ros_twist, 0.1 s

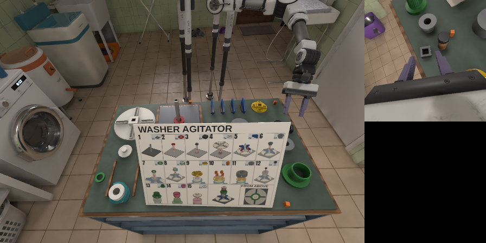R 964 110 82, 63 -33 -71, -47 -88 0, 48. Base. Camera 1329 -403 627, -62 7 -78, 19 98 -7

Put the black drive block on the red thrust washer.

twist: {linear: {x: 0.066, y: -0.032, z: -0.103}, angular: {x: 0.02, y: -0.01, z: -0.06}}
gripper: {position: 0.048}
cmd_vel: {linear: {x: 0.000, y: 0.000}, angular: {z: 0.00}}
